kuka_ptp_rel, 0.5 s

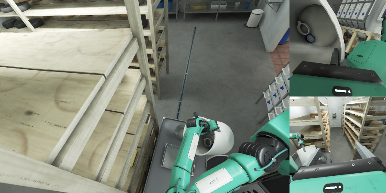R joints 40 66 52 140 -61 90 21, 268 -325 1664, 76 62 -19, 65 -75 16, 110. L joints 121 89 -126 142 -49 64 19, 277 221 1323, -27 -70 -66, -25 -61 75, 3. Torso joints 926. Camera 96 680 2190, 60 -18 -78, -45 -88 -14

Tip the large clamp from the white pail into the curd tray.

R: PTP_REL {A1 -0.07, A2 -0.02, A3 -0.17, A4 0.01, A5 -0.15, A6 -0.10, A7 -0.08}
L: PTP_REL {A1 -12.97, A2 3.88, A3 3.12, A4 1.04, A5 0.02, A6 -6.75, A7 -5.98}
L: GRIP(0.0)
